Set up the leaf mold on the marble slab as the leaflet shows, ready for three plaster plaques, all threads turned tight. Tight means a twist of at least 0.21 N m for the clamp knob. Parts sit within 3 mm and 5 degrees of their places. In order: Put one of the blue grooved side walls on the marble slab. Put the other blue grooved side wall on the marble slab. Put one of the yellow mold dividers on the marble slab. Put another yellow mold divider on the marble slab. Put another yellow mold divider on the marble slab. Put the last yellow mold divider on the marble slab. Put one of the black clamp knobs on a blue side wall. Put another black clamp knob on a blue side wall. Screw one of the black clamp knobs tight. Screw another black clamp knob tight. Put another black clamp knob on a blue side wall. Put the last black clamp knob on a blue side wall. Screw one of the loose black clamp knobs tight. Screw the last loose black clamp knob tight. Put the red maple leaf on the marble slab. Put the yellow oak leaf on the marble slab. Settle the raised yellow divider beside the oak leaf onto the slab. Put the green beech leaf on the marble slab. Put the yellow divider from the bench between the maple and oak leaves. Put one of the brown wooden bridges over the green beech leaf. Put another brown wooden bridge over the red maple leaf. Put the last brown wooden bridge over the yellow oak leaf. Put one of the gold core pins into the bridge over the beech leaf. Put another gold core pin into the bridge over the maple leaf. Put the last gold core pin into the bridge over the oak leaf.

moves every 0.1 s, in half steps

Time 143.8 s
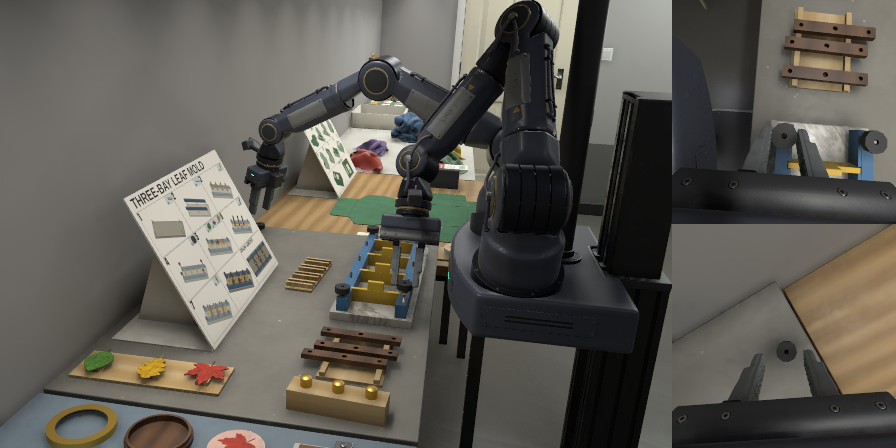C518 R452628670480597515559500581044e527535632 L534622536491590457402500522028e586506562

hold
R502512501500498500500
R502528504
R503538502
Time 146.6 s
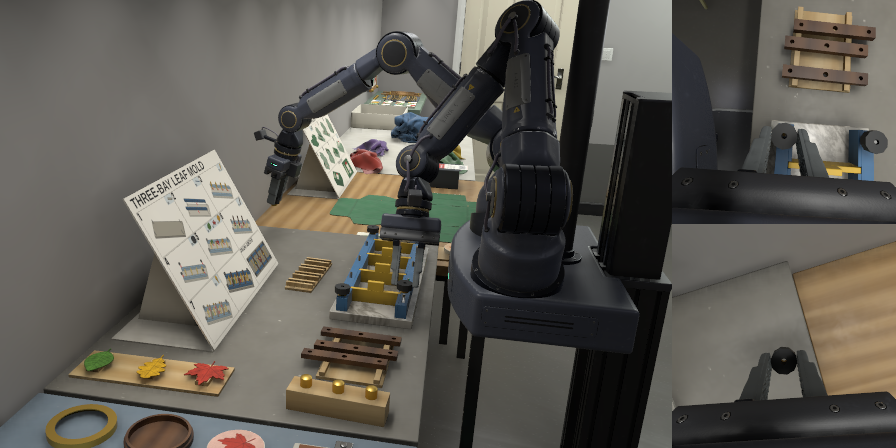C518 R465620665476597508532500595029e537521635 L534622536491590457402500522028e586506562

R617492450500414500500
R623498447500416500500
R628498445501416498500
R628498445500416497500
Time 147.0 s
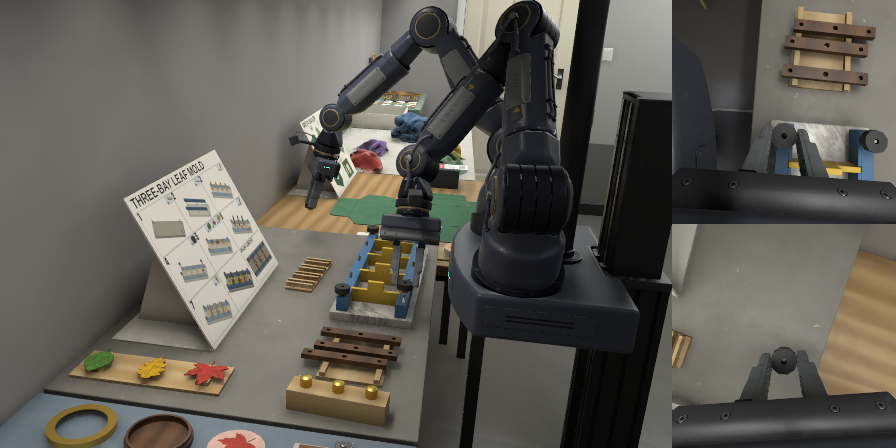C518 R486619656475597496480499598029e556508644 L534622536491590457402500522028e586506562

R628500445500416497500
R629500447498416499500
R631500448498416499500
R628500451498418499500
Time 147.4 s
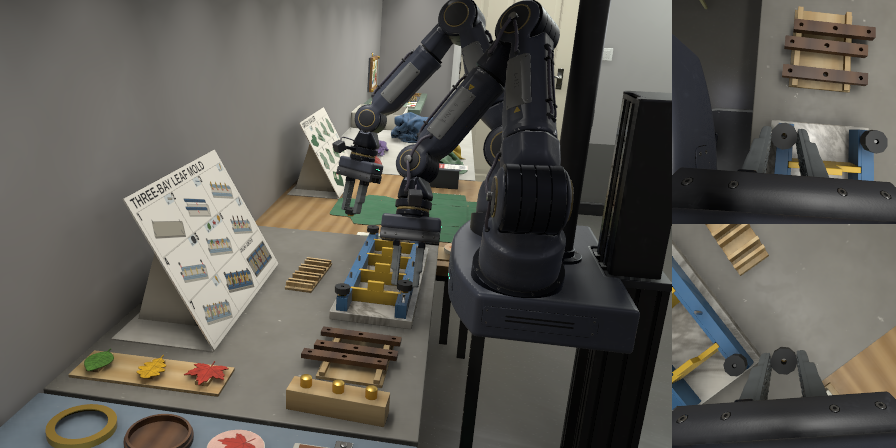C518 R515619644483597481424499564029e573503650 L534622536491590457402500522028e586506562

R627500450501420498500
R627500450501420498500
R628500451501420498500
R619500456498424499500
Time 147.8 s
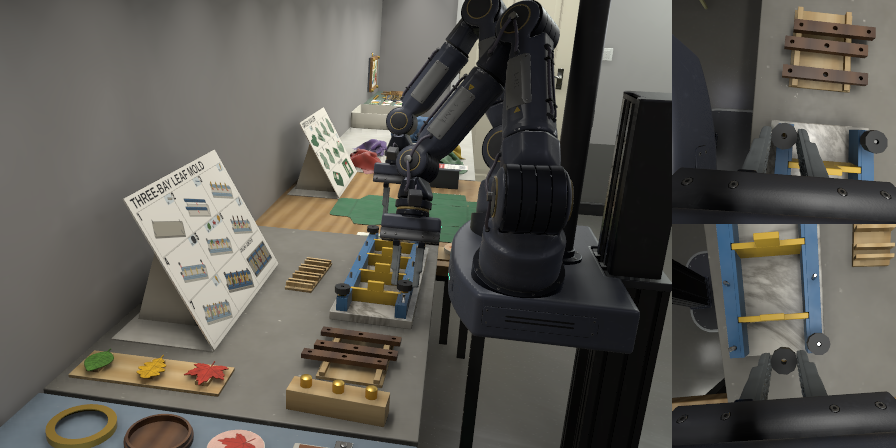C518 R541620634496597476401499514029e586498649 L534622536491590457402500522028e586506562

R604504462498430499500
R576510471498448499500
R548516482501472498500
R523512490
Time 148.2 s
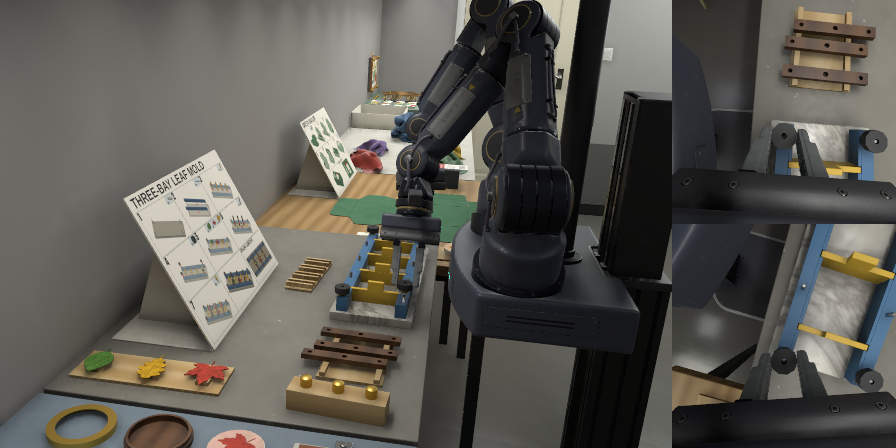C518 R554622629504597476401500483029e590497648 L534622536491590457402500522028e586506562

R507504495500498500500
hold
R501498498
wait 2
R501500496 L500502497
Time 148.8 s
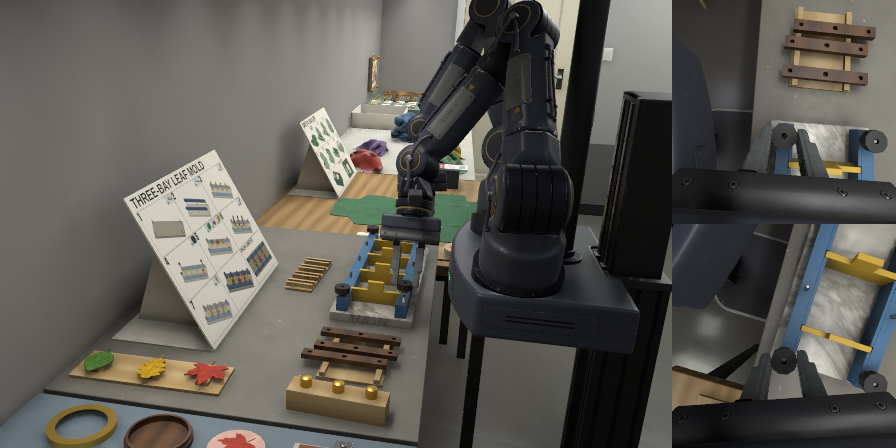C518 R555622629504597476402500482029e590497648 L534622536491590457402500522028e586506562

R502502494 L500504497
R501506496 L501506496
R500508497 L502508497
R500508497 L501510498
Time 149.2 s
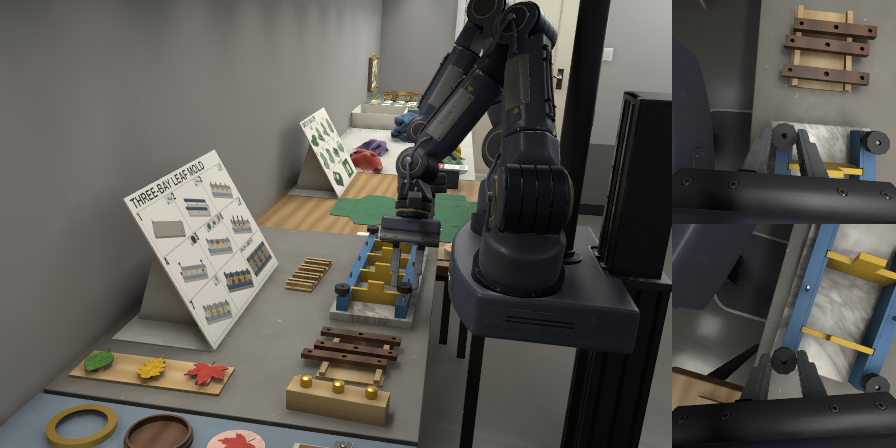C518 R555623628504597476402500482029e589498649 L534623535491590457402500522028e585507563

R501508498 L501510498
R502506497 L500508497
R502508497 L502508497
R501508498 L501508498
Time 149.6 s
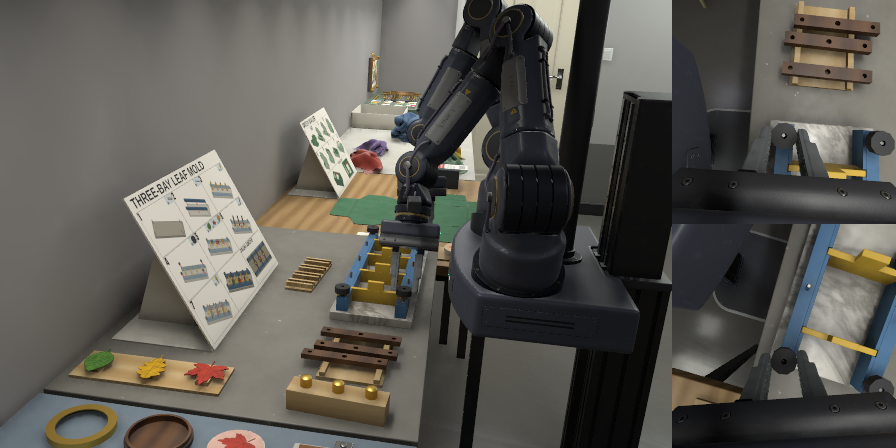C518 R555626628504597476402500482029e587499651 L534625535491590457402500522028e584508565

R501506498 L501508498
R501502498 L501506498
hold
L501500498
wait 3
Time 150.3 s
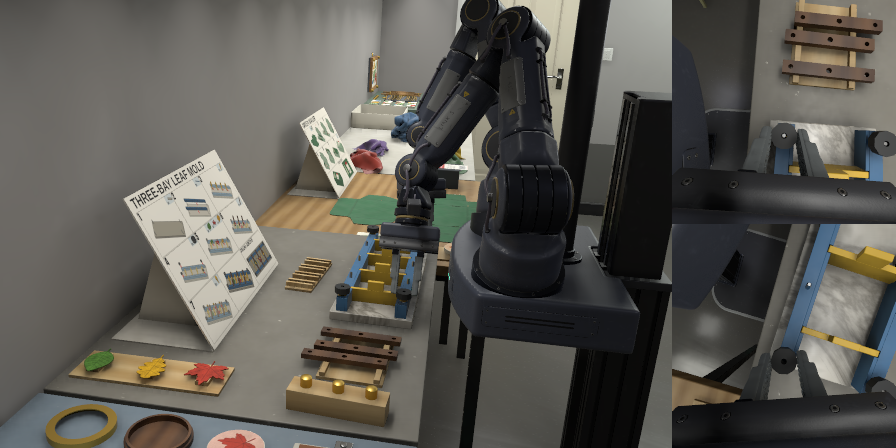C518 R555627628504597476402500482028e586500651 L534626535491590457402500522028e583509566

hold
hold
R501498498500500500510 L501500498502500501510
R501498498500500500507 L501500498502500501508
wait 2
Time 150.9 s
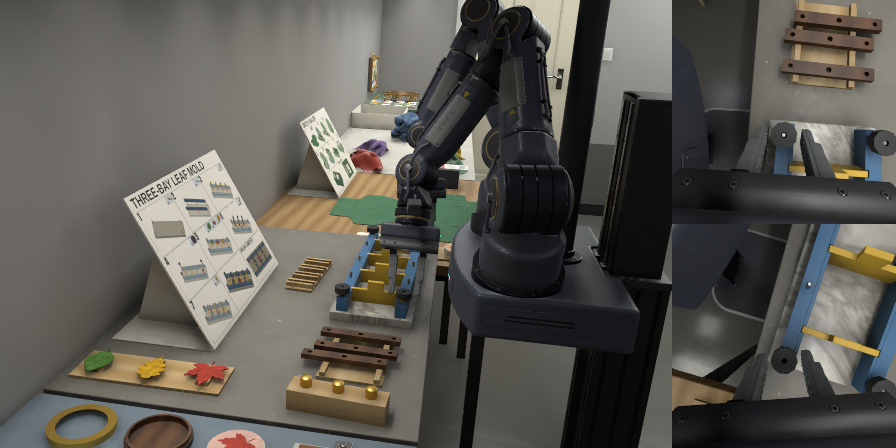C518 R555627628504597475402500482038e586500651 L534626536490590458402500522036e583509565

R502500497507500501500 L502500497506500499500
R502502497520500503500 L502500497518500496500
R501502498532500505500 L501502496528500494500
R500500497535500507500 L500502497531500494500
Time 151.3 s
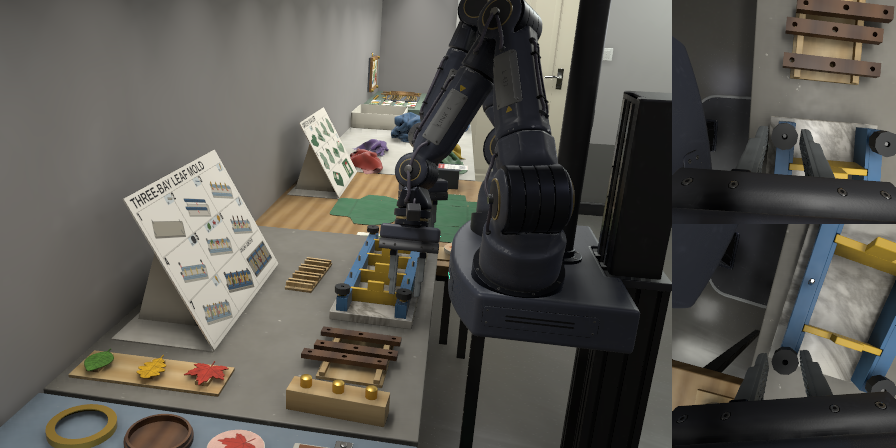C518 R555627628502600491402501482035e583497647 L534627535493595470402500522036e577503559

R500500497528500507500 L501504498531500494500
R501500498515500504500 L503502500532500492500
R501498498 L501502498532500492500
R501498498 L501500498531500494500
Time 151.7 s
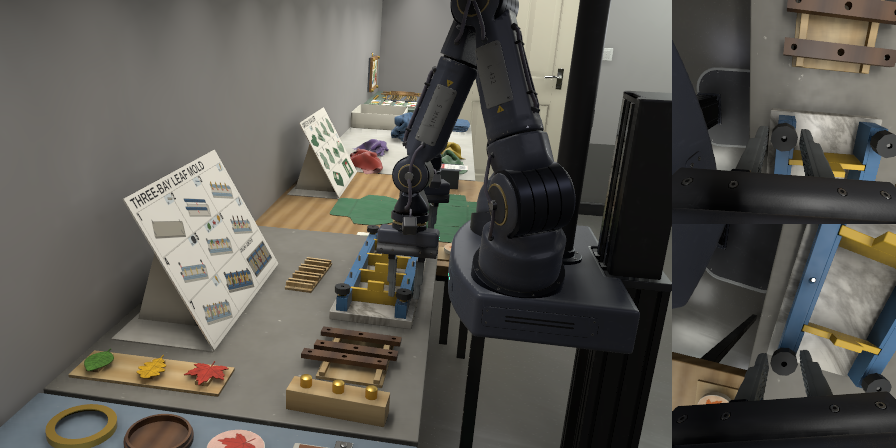C518 R555627628500600500402500482035e580495642 L534627535499600492402500522036e561495542

L501500498524500496500
L501498498514500498500
hold
hold
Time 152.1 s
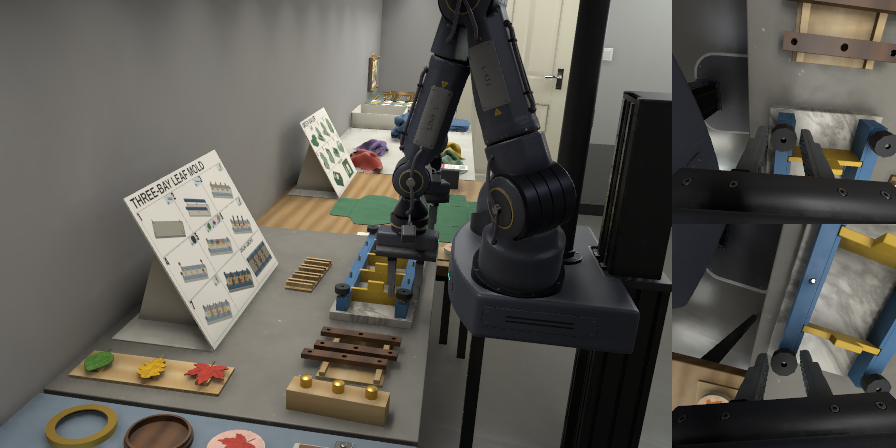C518 R555627628500600500402500482035e580495641 L534627535500600500402500522036e553493531

R501498498500500500465 L503500500500500500464
R501498498
hold
hold
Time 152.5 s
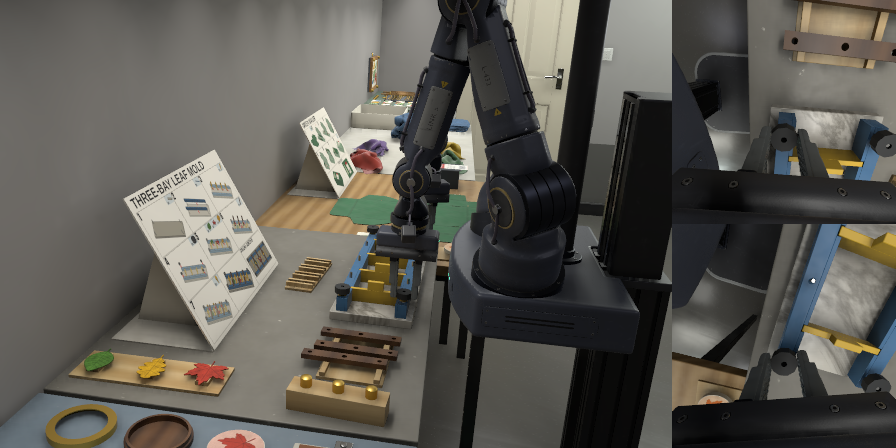C518 R555627628500600500402500482029e580495642 L534627535500600500402500522028e553493531

hold
hold
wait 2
R501500498500548500500 L501498498499548502500
R501500498500596500500 L501500498499596502500
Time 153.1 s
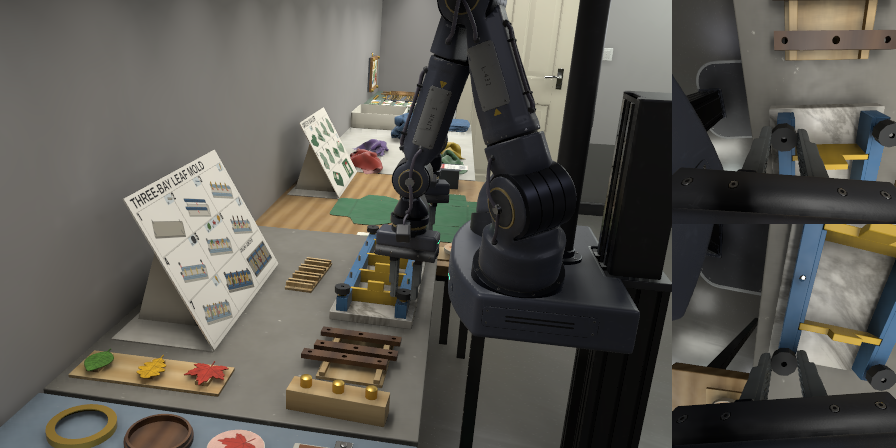C518 R555627628500600500400500504029e580495641 L534627535500600500410500543028e553493531

R501500498500620500500 L501500498500618500500
R503500500500620500500 L501498498500618500500
R503500500500622500500 L501498498500620500500
R503500500500620500500 L501500498500618500500
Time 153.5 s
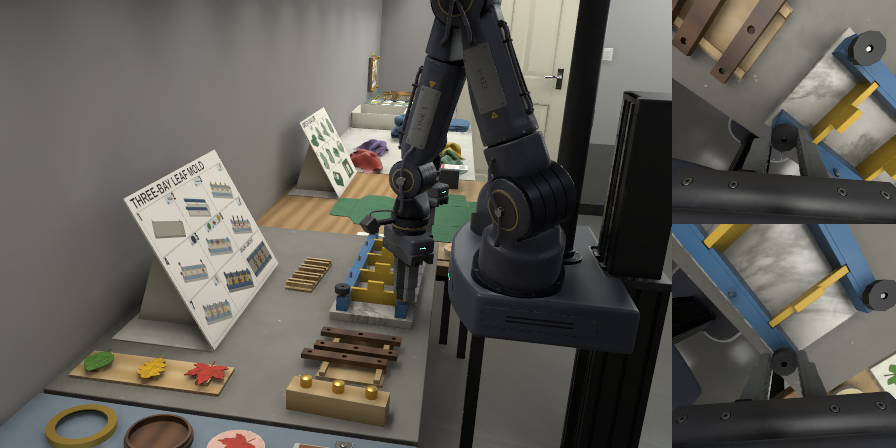C518 R555627628500600500436500577029e578494637 L534627535500600500471500596028e549493525

R504500498500622500500 L501500498500622500500
R504500498500624500500 L501500498500622500500
R504500498500624500500 L501500498500622500500
R504500498500622500500 L501498498500620500500
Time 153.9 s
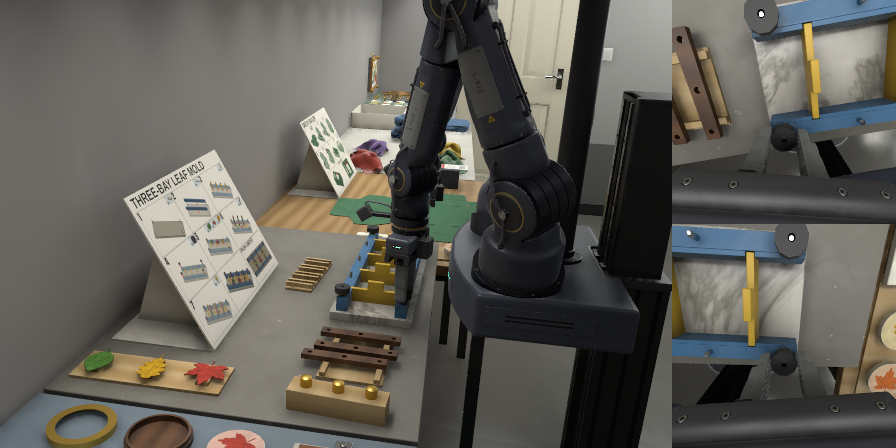C518 R555627628500600500508500600028e575493632 L534627535500600500545500589028e546493519

R504500498500620500500 L501500498500618500500
R502500497500622500500 L501500498499620502500
R504500495500622500500 L501500498499620502500
R504500495500620500500 L501500498500620500500
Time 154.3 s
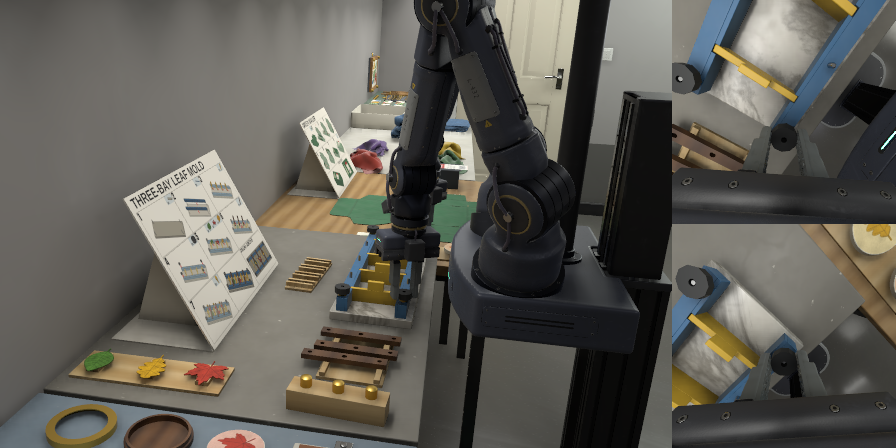C518 R555627628500600500586500550028e572492626 L534627535500600500599500514028e542494513

R504500495500622500500 L501500498500622500500
R504500495500620500500 L501500498500618500500
R504500495500624500500 L501500498500620500500
R501500496499624502500 L501500498500622500500
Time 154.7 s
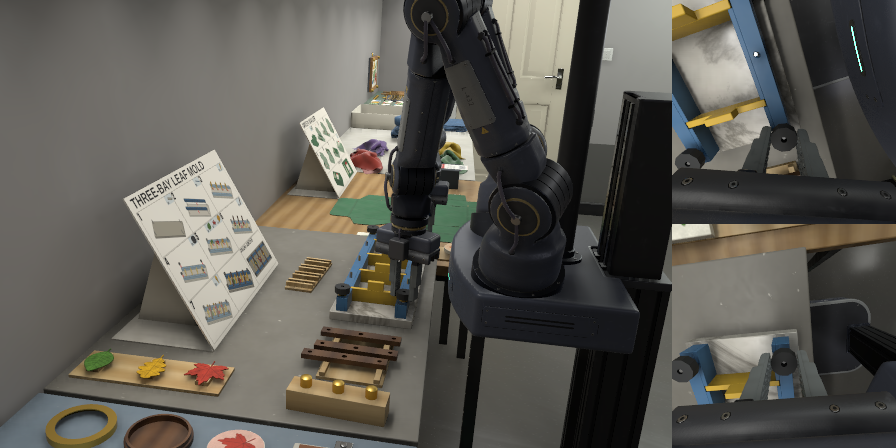C518 R555627628500600501594500467028e569492620 L534627535500600500576500435028e537496506

R501500496499620502500 L501500498500620500500
R501500496499620502500 L501500498500620500500
R501500496500620500500 L501500498500618500500
R501500496500614500510 L501498498500620500500
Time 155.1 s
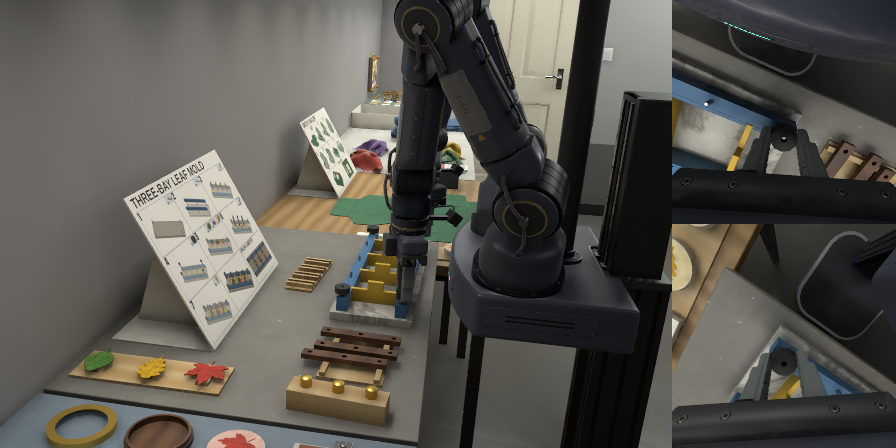C518 R555627628501600500538500407028e566492614 L534627535500600500502500400028e533499500

R501500496499578502507 L501498498500622500500
R500500497499536502500 L501500498500614500510
L501498498500576500508
L501498498500536500500
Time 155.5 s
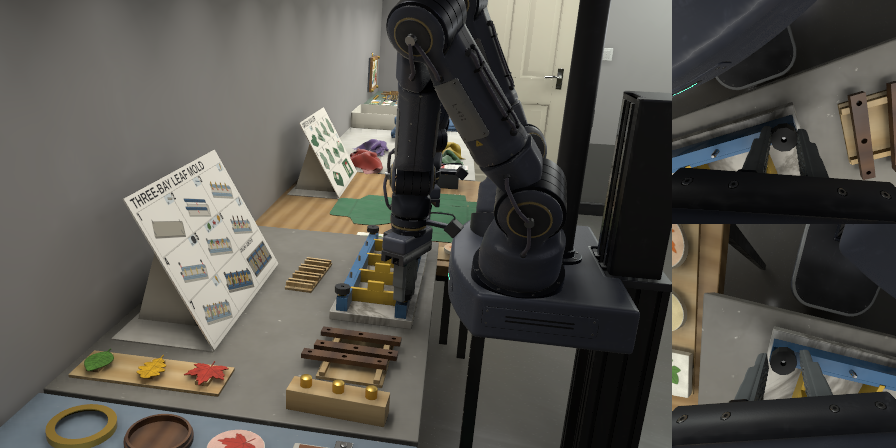C518 R555627628500600500513500401035e564493612 L534628535500600500442500419028e530502495

hold
hold
L503500500
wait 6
R503500502
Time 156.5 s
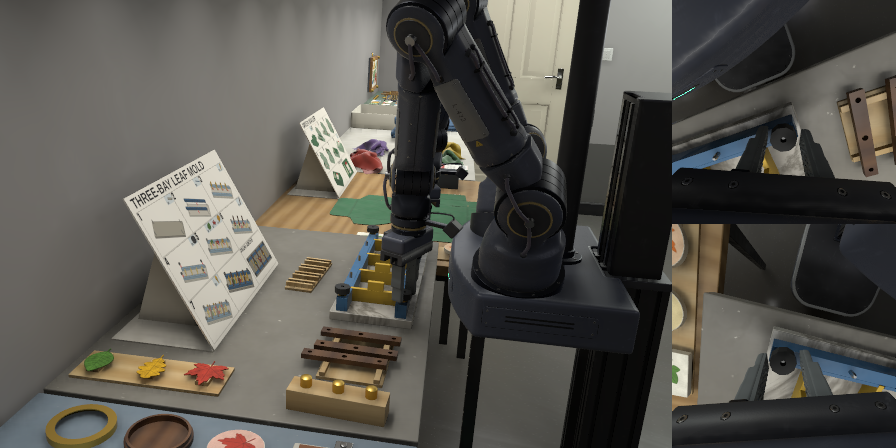C518 R555627628500600500513500401035e564493612 L534627535500600500438500421036e530502495

hold
hold
R501498498
R501498498502494501500 L503500500500492500500
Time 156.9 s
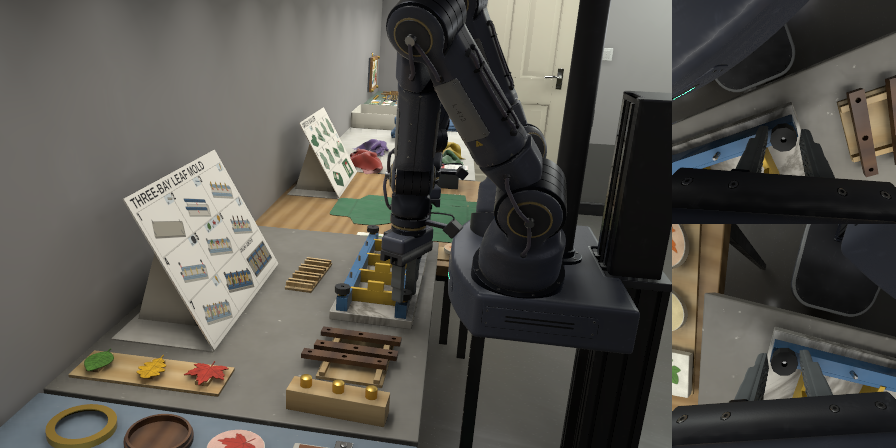C518 R555627628500600500513500401035e564493612 L534627535500600500439500421036e530502495

R503500500502456501500 L503500500500452500500
R503500500500412500500 L503498500500408500500
R503500500500388500500 L502498501500382500500
R500498500500386500500 L502498501500378500500
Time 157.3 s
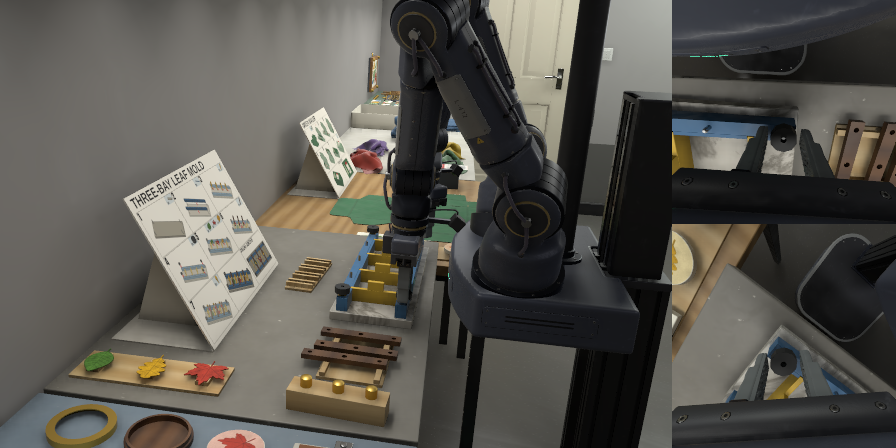C518 R555628628500600500551500414035e566492616 L534627535500600500476500403036e532500498

R501498498500384500500 L501500498500376500500
R500498500500386500500 L501500498499376502500
R503500500500384500500 L501500498500376500500
R502500501500384500500 L502498501500376500500
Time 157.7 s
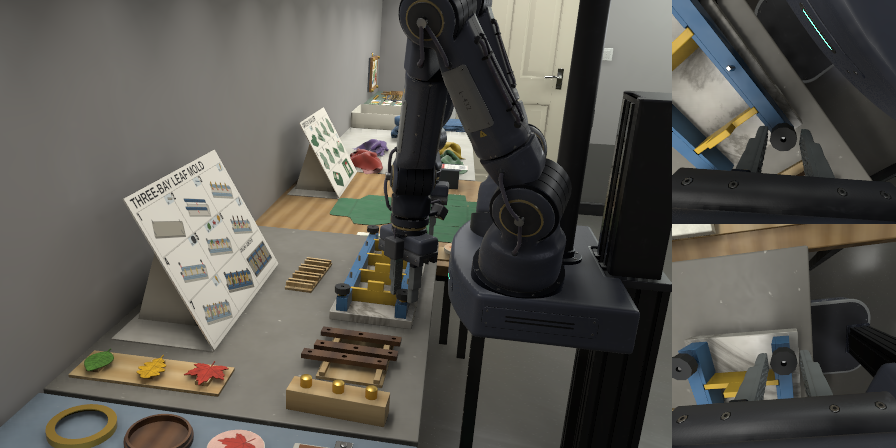C518 R555627628500600500599500489035e569492621 L534628535500600500568500427036e535497504

R503498500501386498500e513502528 L503498500500376500500
R501498498500386500500 L503500500500378500500
R501498498500386500500 L501500498500378500500
R503500500500384500500 L501500498500376500500
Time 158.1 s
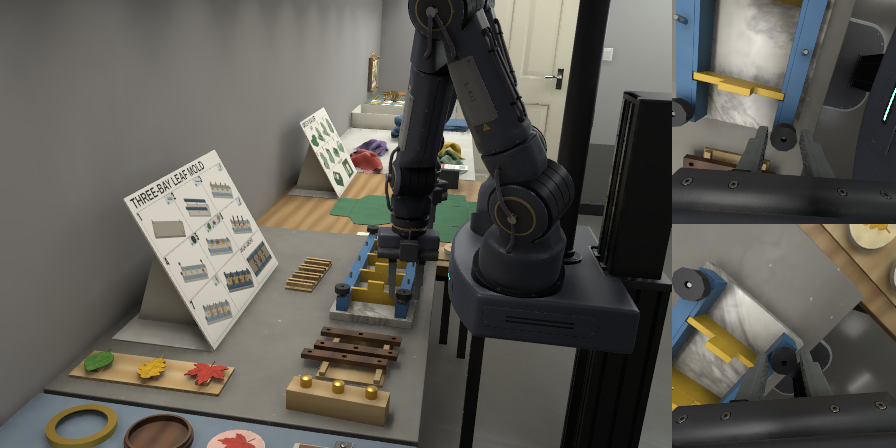C518 R555627628500600500582500557035e572492627 L534628535500600500600500493036e540495510

R503500500500384500500 L501498498500374500500
R503500500500384500500 L503498500500376500500
R500498500500386500500 L502498501500378500500
R500498500500386500500 L501500498500378500500
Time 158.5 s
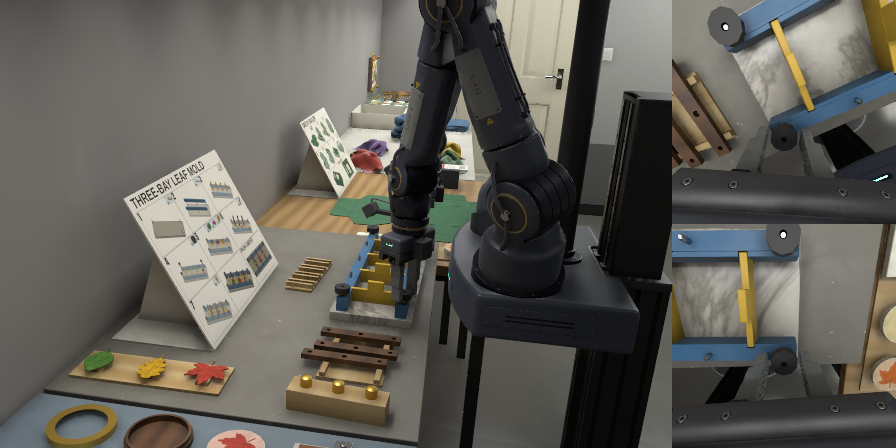C518 R555627628500600500503500600035e575493633 L534627535500600500560500580036e544493517

R501498498502386501500 L501500498500380500500
R503500500502384501500 L501500498500378500500
R503500500500386500500 L503500500500378500500
R501498498500388500500 L503500500500380500500
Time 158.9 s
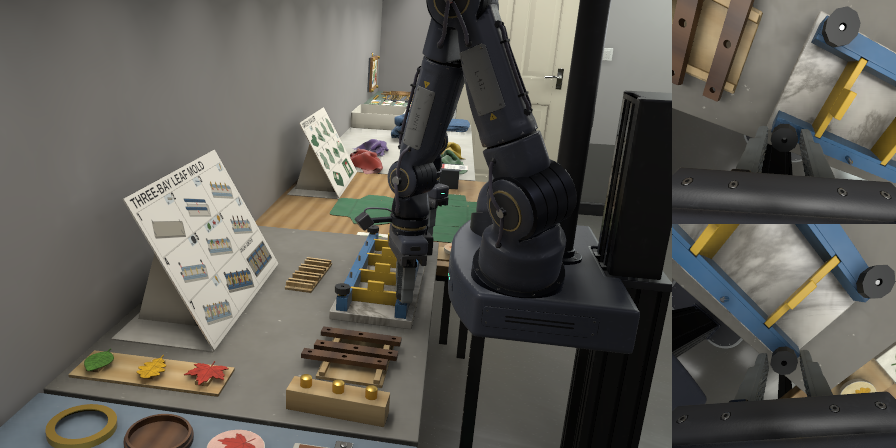C518 R555628628500600500429500571035e577494638 L534628535500600500477500597036e548493524

R501498498500386500500 L501498498500380500500
R502498497500384500500 L501498498502376501500
R501500498500386500500 L501500498502378501500
R501500498500386500500 L501500498500386500464
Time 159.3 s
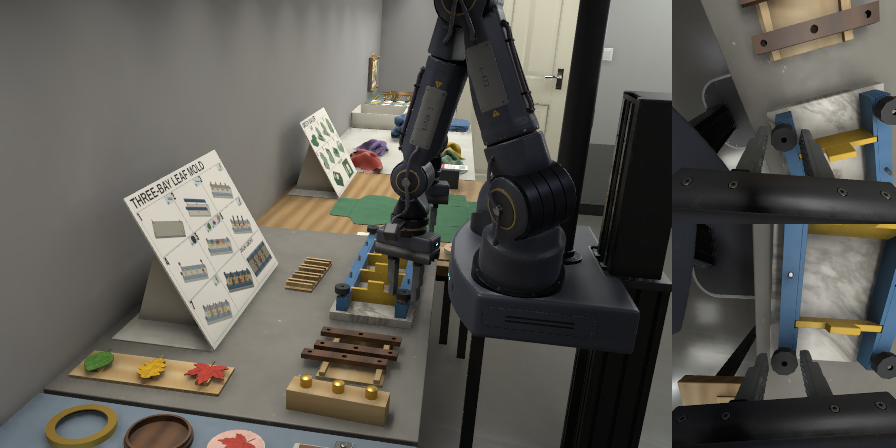C518 R555627628500600500400500507035e579496642 L534627535500600500416500554036e552493529

R501498498500386500500 L501498498500424500500
R503498500502390501465 L503498500500464500500
R503498500502426501500
R501500498500464500500
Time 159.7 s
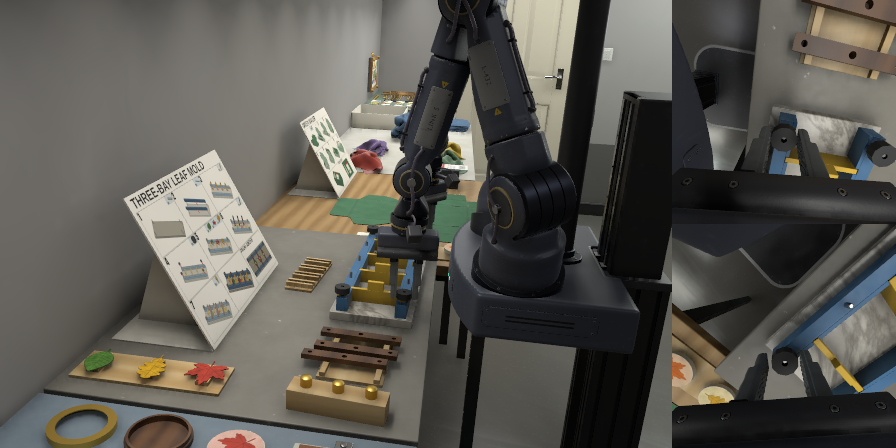C518 R555627628500600500423500436035e581497644 L534627535500600500401500511029e553493532

hold
R501498498500498500500
hold
hold
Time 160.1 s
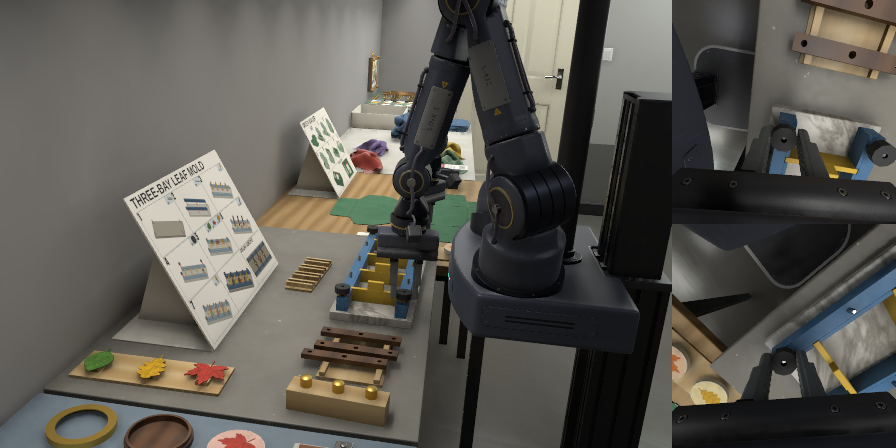C518 R555628628500600500429500430027e581497645 L534627535500600500401500511029e554493532

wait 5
R504496498
hold
hold
R504496498500546500500 L501500498500548500500
R504496498500592500500 L501500498500596500500
R504496498500614500500 L501500498500622500500
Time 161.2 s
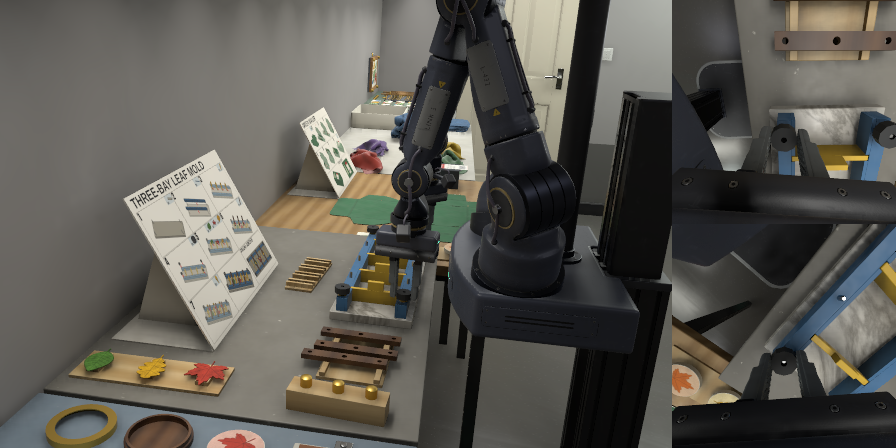C518 R555628628500600500411500454027e580496643 L534627535500600500409500542029e552493530

R502496497500618500500 L501500498500624500500
R502496497500620500500 L503500500500624500500
R502496497500620500500 L503500500500624500500
R502496497500614500500 L503500500500620500500
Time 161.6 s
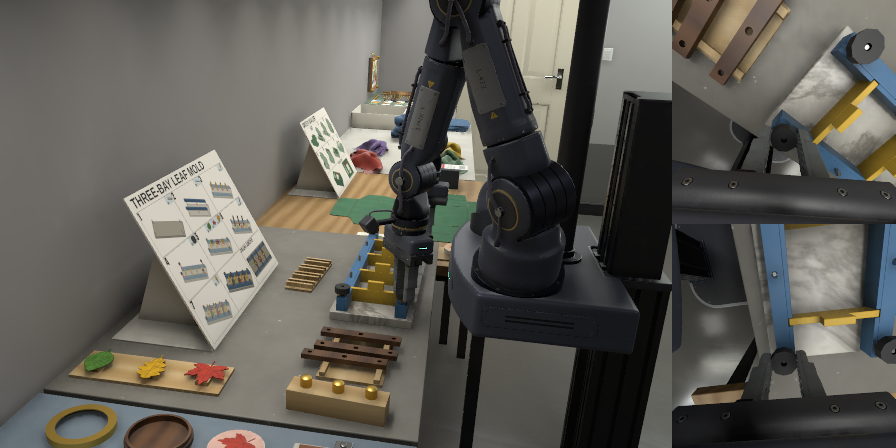C518 R555628628500600500406500533027e578495640 L534627535500600500474500596029e549493524

R502496497500616500500 L503500500500624500500
R502496497500616500500 L503500500500624500500
R501496498500618500500 L501500498500624500500
R501496498500616500500 L501500498500622500500
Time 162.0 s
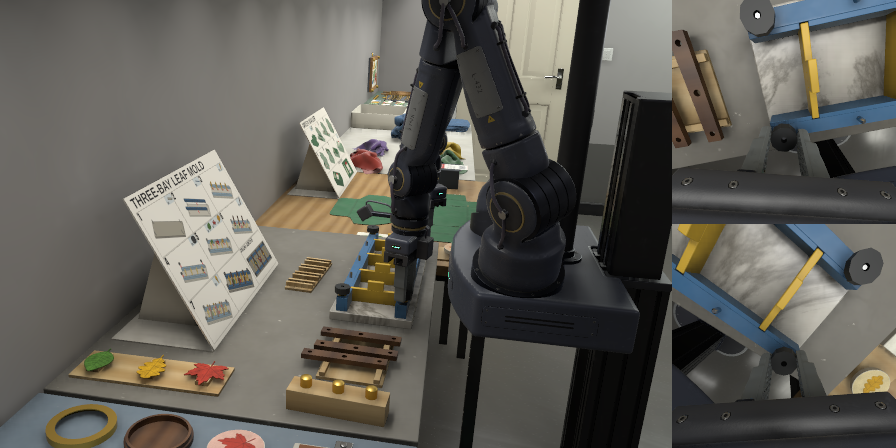C518 R555628628500600500460500591027e576494636 L534628536500600500557500582029e545493518

R501496498500618500500 L502500497500624500500
R501496498500616500500 L502500497500624500500
R501496498502616501500 L502500497499622502500
R501496498502614501500 L502500497499620502500
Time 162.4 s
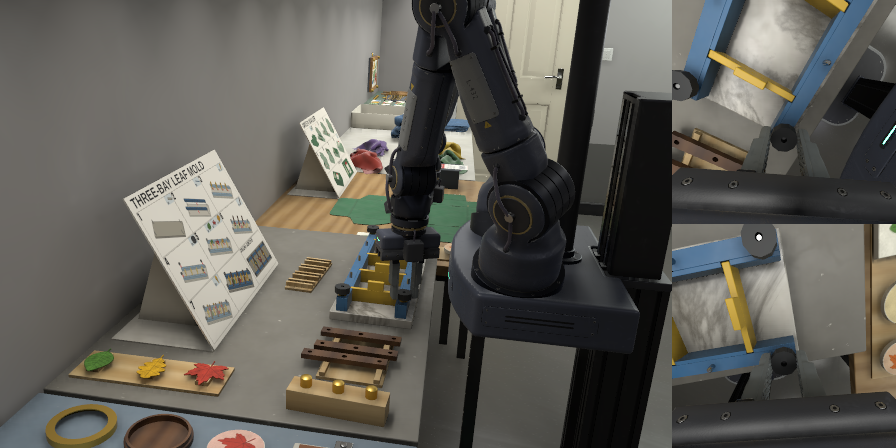C518 R555628628500600500540500592027e573493630 L534628536500600500600500509029e540495511

R503496500500616500500 L501500498500622500500
R503496500500616500500 L501500498500624500500
R503496500500614500500 L501500498499622502500
R503496500500616500500 L501500498499624502500
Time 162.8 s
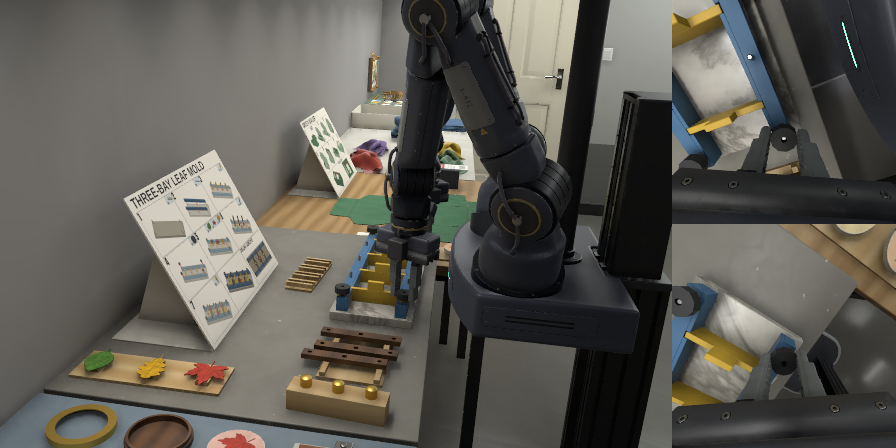C518 R555628628500600500594500534027e571492625 L534628536500600500571500430029e536497504

R503496500502616501500 L501500498500624500500
R503496500502614501500 L501500498500622500500
R503496500500614500500 L501500498500622500500
R503496500500616500500 L501500498500622500500
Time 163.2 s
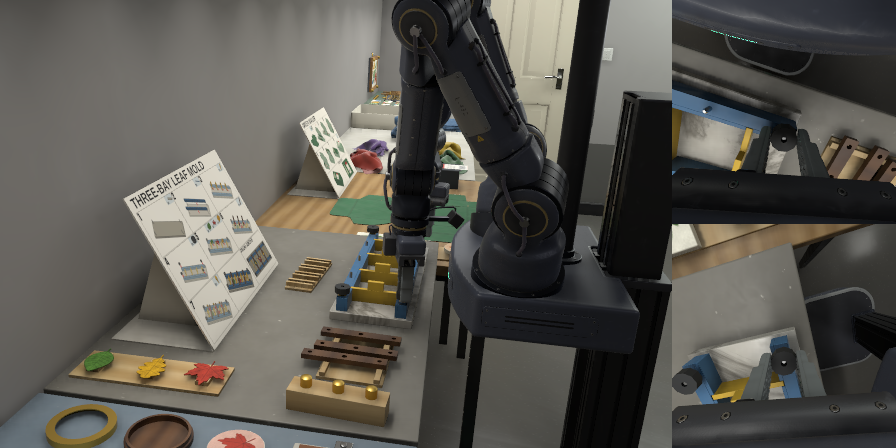C518 R555628628500600500593500463027e568492620 L534628535500600500503500400029e532500498

R503496500500618500500 L501500498500618500510
R503496500500614500500 L501500498500578500507
R503496500500608500510 L501500498500536500500
R504496498500570500509
